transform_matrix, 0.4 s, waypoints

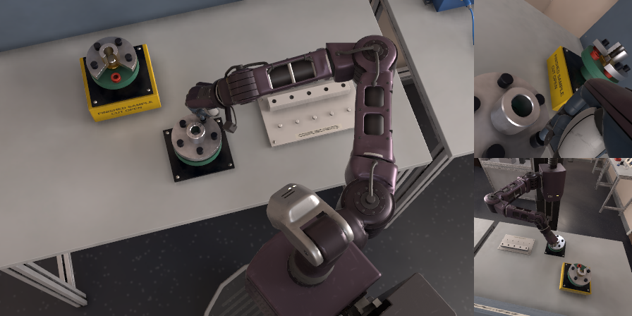R 489 -99 957, 1 1 -100, 82 57 2, 0, tips 18 37 67, 15 35 103, 5 37 62, -9 34 56, -19 32 50. Base. Camera -19 200 2195, 28 -23 -93, -62 -78 0
matrix: -0.567 0.824 0.013 0.489 0.824 0.566 0.009 -0.099 0.000 0.016 -1.000 0.957; gripper: 0.000; thumb: 0.018 0.037 0.067; index: 0.015 0.035 0.103; middle: 0.005 0.037 0.062; ring: -0.009 0.034 0.056; little: -0.019 0.032 0.050
base: 0.000 0.000 0.000

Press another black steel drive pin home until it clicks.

matrix: -0.566 0.824 -0.001 0.489 0.824 0.566 0.002 -0.097 0.002 0.001 -1.000 0.968; thumb: 0.018 0.038 0.068; index: 0.013 0.045 0.106; little: -0.019 0.033 0.051
